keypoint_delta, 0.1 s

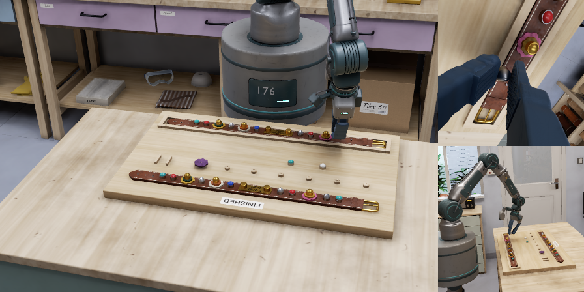R 281 812 1418, 2 95 32, 7 -32 94, 14. Camera 888, -2 51 86, 100 3 0

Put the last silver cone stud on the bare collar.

R510504515508499503514502493
